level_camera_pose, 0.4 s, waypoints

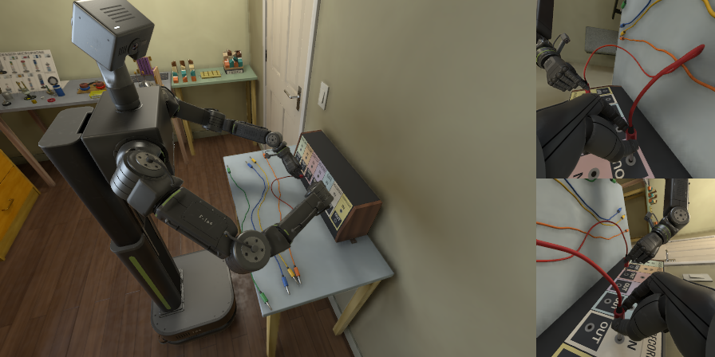R 214 698 638, 55 80 24, -38 -2 93, 3, tips 14 27 104, 14 49 106, 5 38 53, -9 36 47, -18 36 42. L 146 756 831, 60 80 8, -17 2 99, 3, tips 13 -29 104, 13 -50 105, 5 -38 53, -8 -36 47, -18 -35 43. Base. Camera 851, 1 68 73, 100 -1 0
R553674409555580524462498593003t500500500i500500500m500500500r500500500l500500500 L536689458560580508483502599003t500500500i500500500m500500500r500500500l500500500 B500500500

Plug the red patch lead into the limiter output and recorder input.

R555675410555580524462498593000t502514495i502487495l501499501 L538689458560580508483502599000t501487496i502513496r500501501
